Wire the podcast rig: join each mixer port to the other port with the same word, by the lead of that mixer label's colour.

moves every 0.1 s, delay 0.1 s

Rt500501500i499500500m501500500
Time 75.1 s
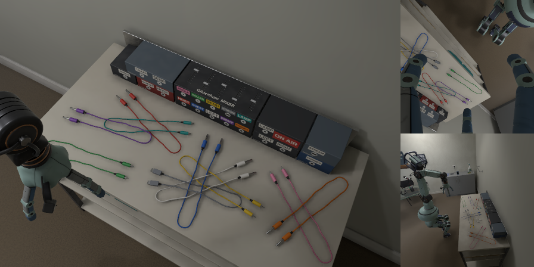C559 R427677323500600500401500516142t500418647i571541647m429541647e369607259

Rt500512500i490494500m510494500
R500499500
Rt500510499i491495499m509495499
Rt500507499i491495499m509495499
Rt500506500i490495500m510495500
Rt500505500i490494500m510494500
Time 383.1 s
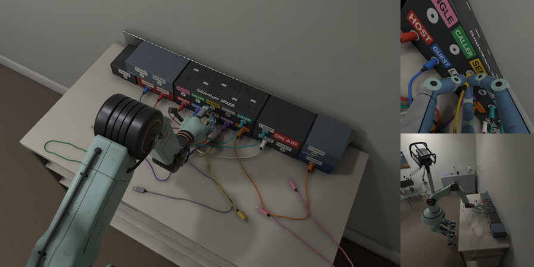C559 R508743418546532583584453472005t500490645i507504643m490508645e467642340

R506500509t499522485i475486479m529481475
R506500511t499522485
Rt500523485i474485478
R504500507t500524484i473485477m530480473
Rt500525483i472484475m531480472
hold
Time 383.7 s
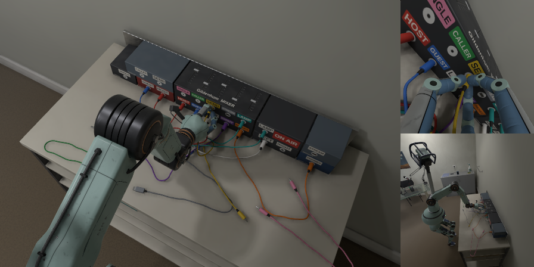C559 R509743419546533583584453472004t500490644i507504643m490508645e467642340

hold
R502500504
R500500500
R500500499
R500500499t500519488i478487482m525483480
Rt500507497i492495495m509494495
Rt500499500i501501500m499500500
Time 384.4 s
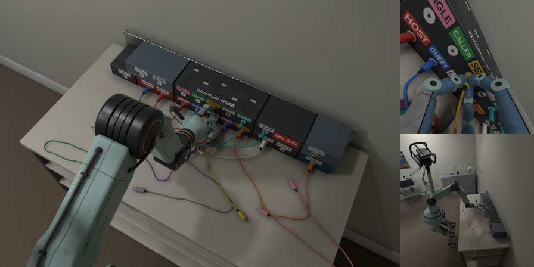C559 R509743419546532583584453472005t500490644i508504644m490508645e467642340

Rt500497500i502502500m497501500
Rt500496500i504503500m496502500
hold
Rt500498500
Rt500497500i504502501m498500500
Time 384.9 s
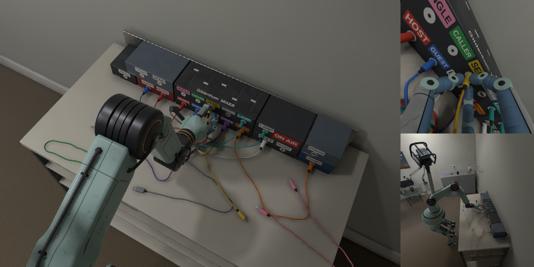C559 R509743419546532583584453472014t500485645i511506644m486510646e467642340

Rt500496501i504502502m497500501
Ri504502502
Rt500497502i503502502
Rt500498501
Rm499500500
R499500500
R498497498
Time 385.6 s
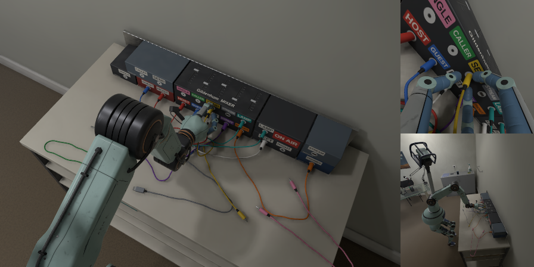C559 R509743419546532583584453472024t500480647i517510647m483511647e467642340

R497493495
R496488490500501500500
R495484487500504500500t500501500i499500500m501499500
R497486484499508501500t500504498i495497498m505497498
R501491481498512501500t500501500i499500500m500499500
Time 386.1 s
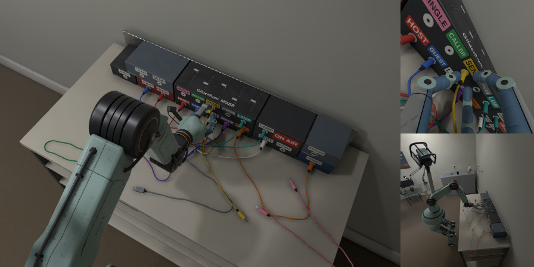C559 R507738415548532582583453470024t500480647i517510647m483511647e465637338

R503497479498516501500i501500500m500500501
R505500478498518502500i502501501m498501501
R505501477498519502500
R506501477498520502500
R505502477498520502500
